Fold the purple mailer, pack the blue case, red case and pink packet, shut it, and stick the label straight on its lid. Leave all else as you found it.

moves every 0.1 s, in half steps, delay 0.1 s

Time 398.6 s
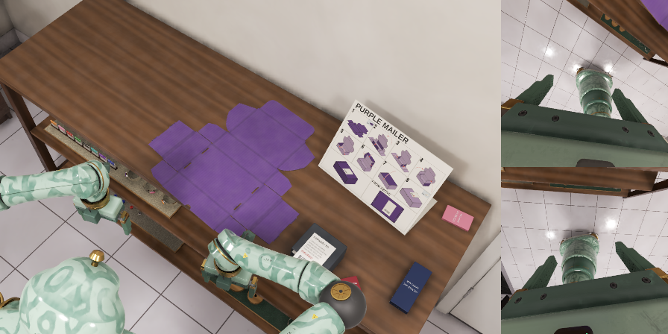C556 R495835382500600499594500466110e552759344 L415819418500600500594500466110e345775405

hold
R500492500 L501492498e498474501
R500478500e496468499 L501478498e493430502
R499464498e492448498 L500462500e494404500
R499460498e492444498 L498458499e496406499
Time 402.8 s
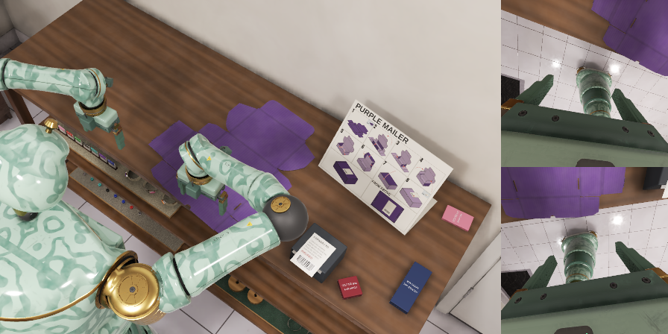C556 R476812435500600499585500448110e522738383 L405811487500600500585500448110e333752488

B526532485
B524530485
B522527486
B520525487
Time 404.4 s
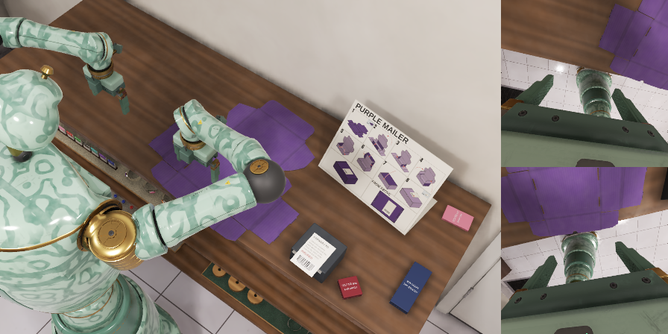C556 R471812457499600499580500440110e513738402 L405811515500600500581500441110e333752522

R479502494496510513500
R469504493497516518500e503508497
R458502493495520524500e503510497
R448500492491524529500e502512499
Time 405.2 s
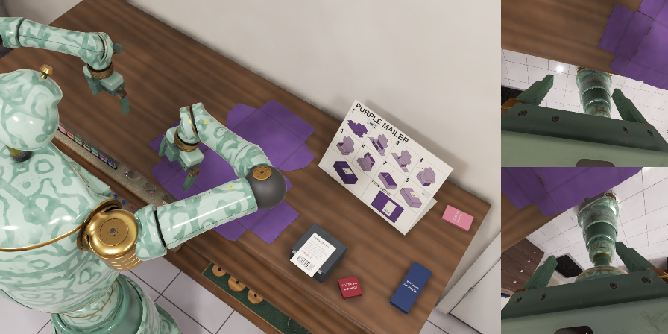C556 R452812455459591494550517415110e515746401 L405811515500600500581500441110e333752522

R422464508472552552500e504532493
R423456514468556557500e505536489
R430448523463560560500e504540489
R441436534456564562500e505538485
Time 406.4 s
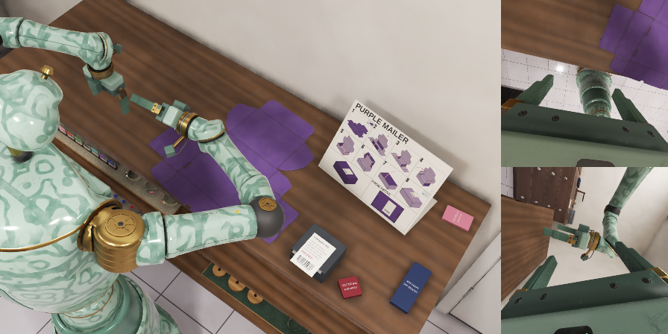C556 R442781498427501568488401488110e514770396 L405811515500600500581500441110e333752522

R597552599410578588500
R598574576413576586500
R595596552417574586500e480550498
R589612529420574582500
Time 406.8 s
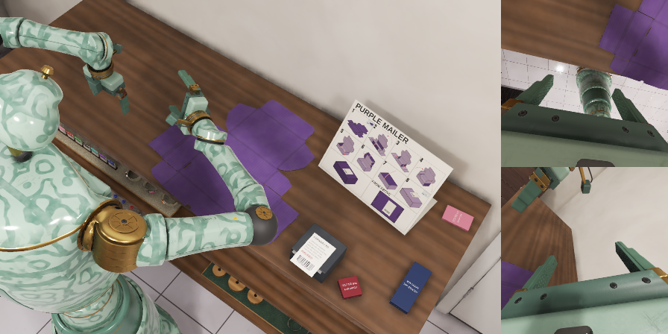C556 R460795512461515591546418534110e511779396 L405811515500600500581500441110e333752522

R579618509424574577500
R565624486428572572500e479544502
R549622469434570566500e478540504
R536614457439568557500
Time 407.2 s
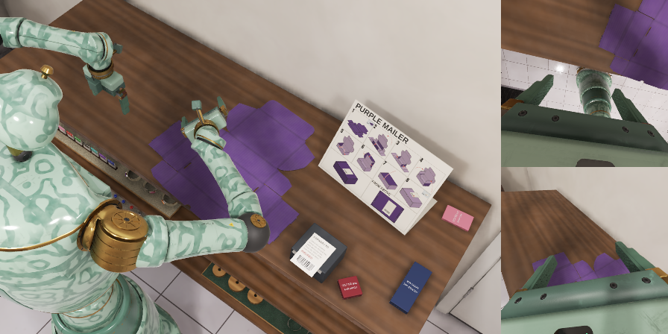C556 R474820511490550586593475525110e507788397 L405811515500600500581500441110e333752522

R527602447442566547500
R518588441447560538500
R514576440451556529500e479526508
R510564440458552523500e477528508
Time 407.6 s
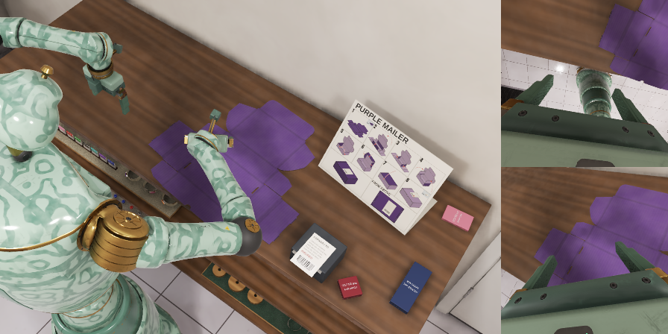C556 R479839499504578562599507485110e502794398 L405811515500600500581500441110e333752522

R505554441462548516500e479524508
R504544447465544510500e481520509
R504532451470538508500e481518509
R503526455475534505500e483516507
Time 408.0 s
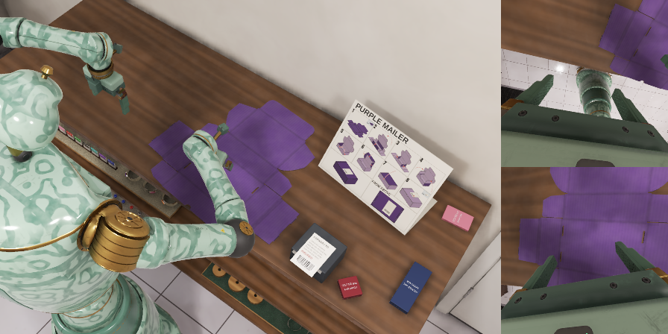C556 R480849488511591539588510453110e498799399 L405811515500600500581500441110e333752522

R503520461479528502500e486512506
R502516467481524500500e486512506
R502512473485520500500e488510507
R502508480488514498500e493508504
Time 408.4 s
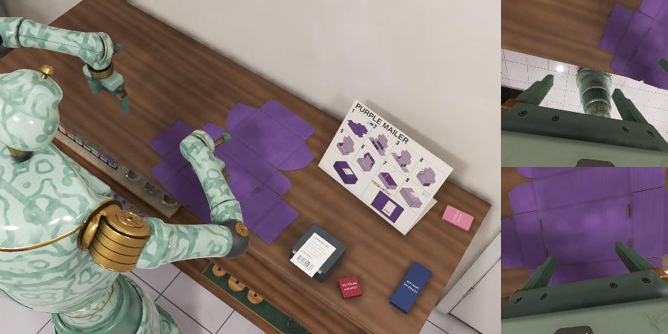C556 R480853481516596524577503437110e495801400 L405811515500600500581500441110e333752522

R501504484492510498500e495504503
R499502489496506499500e496504501
hold
hold
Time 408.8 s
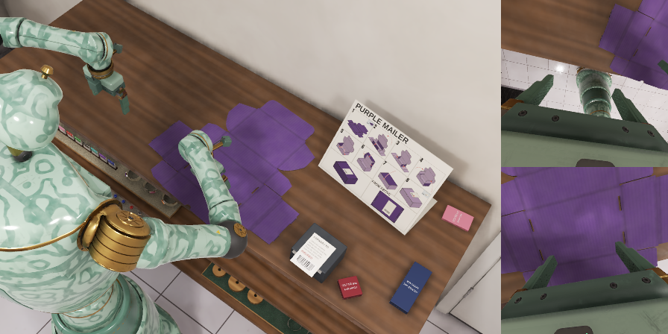C556 R480854479517597520574500433110e495802400 L405811515500600500581500441110e333752522

R500500500498500499500
hold
R500500500500500500460 L500500500500500500460
R512526514 L508514481507514496460
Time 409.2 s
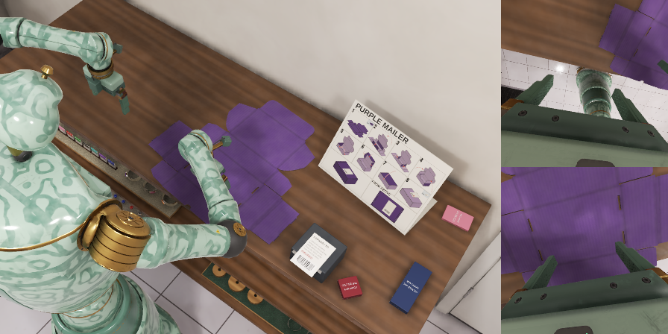C556 R480854479517597519574500433106e494802400 L405811515500600500581500441099e333752522

R532570539 L518538453519538491460
R534582540 L526554435527554487475
R519562520 L529558432527560487500
R505536504 L529558432527560487500
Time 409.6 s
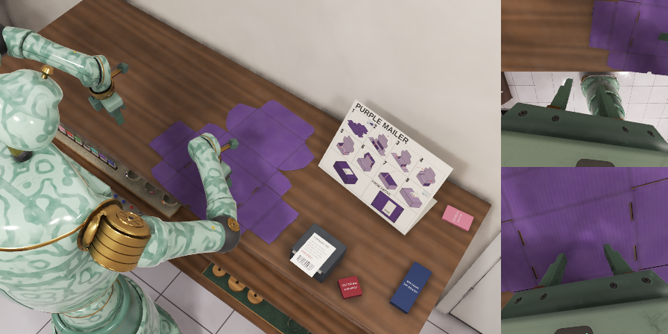C556 R486868485517597518574500433070e490804405 L410821504510598515557507418045e338760522

R499520498 L530560430527558485500
R498512499 L530560430527558485500
R500512500 L530558430527560485500
R499512498 L529558432527560485500
